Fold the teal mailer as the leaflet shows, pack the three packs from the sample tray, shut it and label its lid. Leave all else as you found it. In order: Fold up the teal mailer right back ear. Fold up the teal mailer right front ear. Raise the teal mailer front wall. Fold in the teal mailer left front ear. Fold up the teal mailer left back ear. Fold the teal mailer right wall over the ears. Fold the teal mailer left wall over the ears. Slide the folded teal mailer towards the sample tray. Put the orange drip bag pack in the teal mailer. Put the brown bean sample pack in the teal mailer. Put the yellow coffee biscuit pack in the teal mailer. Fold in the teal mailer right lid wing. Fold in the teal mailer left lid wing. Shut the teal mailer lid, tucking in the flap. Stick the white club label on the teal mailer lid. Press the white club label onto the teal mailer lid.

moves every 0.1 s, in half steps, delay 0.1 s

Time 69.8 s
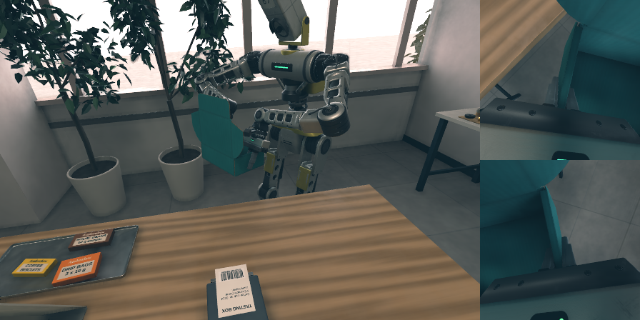C529 R461628510463587468436501577009e447565588 L499629465466589470435501576009e568569430

R501502498 B503500494
B512500490
R501504498 L497500498 B524500480
R500504500 B536499470
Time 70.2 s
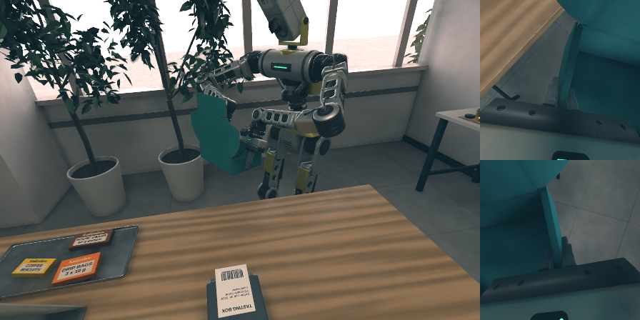C529 R456628511461587470439500579009e446565591 L493629465464589471438501579009e560569427

B546498461
B553498454
R500504503 B559497449
L497498500 B563497446
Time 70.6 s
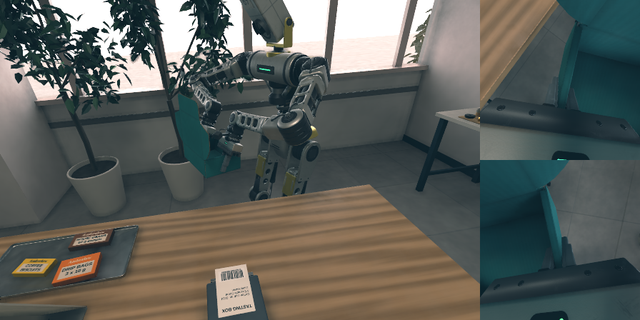C529 R434628513458587475450500587009e434565593 L464629462461589477450501586009e526569416

B565497445
R502502501505500494500 B563497446
L497498500 B560497449
B555497453
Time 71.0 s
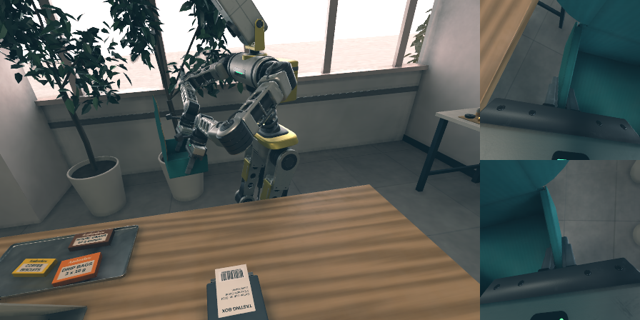C529 R407629518455587483465500594009e421565598 L429629464458589483464501593009e482569408

B547498459
L497496500497500508500 B538499467
L500496500 B527499476
B515500487
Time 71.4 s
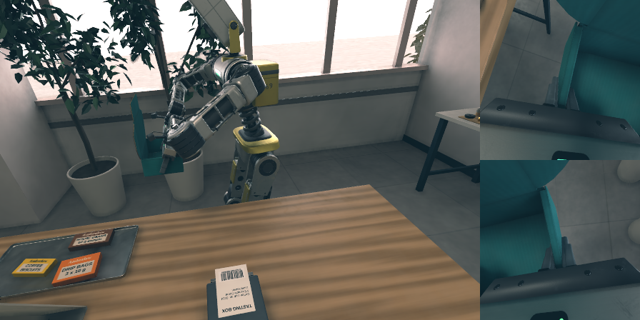C529 R391629525453588487475500597009e413565602 L406629468456589488474501597009e453569407

R504502498
L501496498 B501500506
B502500514
L497498500498500506500 B505500522
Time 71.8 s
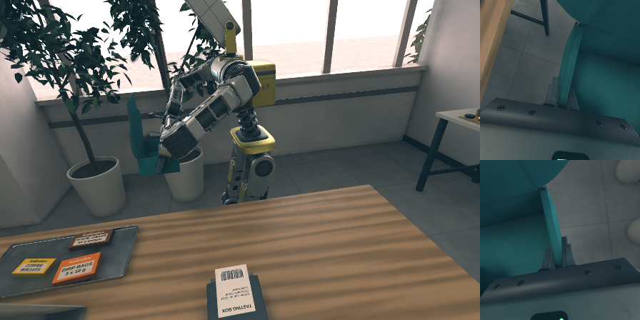C529 R390628523453587487474501596009e410565600 L406629466456589487473501596009e453569406

B507500529
L498498499 B509500537
B510500544
R501502498 B511501550
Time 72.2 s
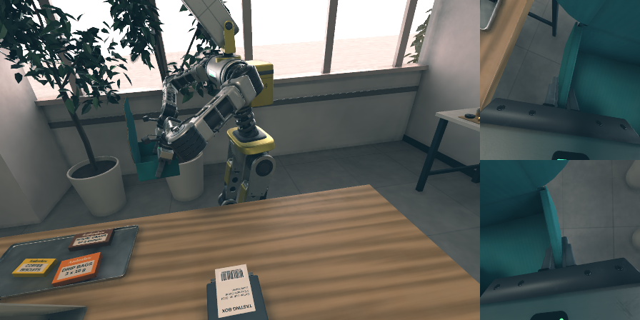C529 R386629510455588482463501593009e398565589 L408629455458589482463501593009e462569401

B512501556
L498498499 B513501562
B514501567
R503502500 L498498499497500508500 B515501572
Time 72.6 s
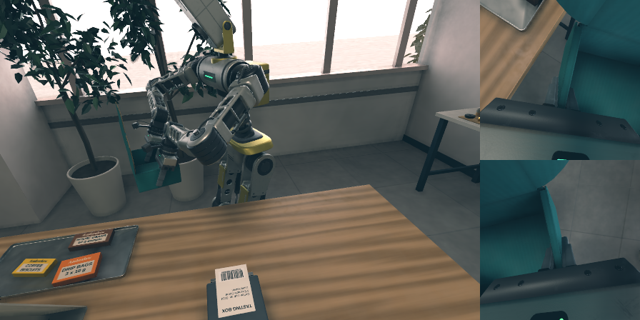C529 R383629490459588475449501586009e385565574 L414629440462589476448501586009e474569396

B516501575
R503502500506498495500 B517501578
B517501581
B517501582
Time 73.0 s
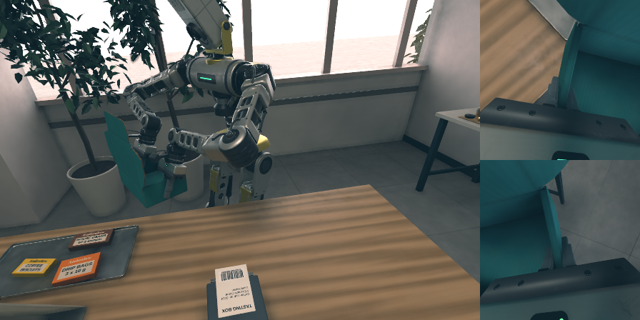C529 R385629462466588466430500571009e368565544 L427629420468589467430501571009e495569391

R503502502505500496500 L498498499495502506500 B517501583
B518501583
L498498499495500506500 B518502582
B517502580
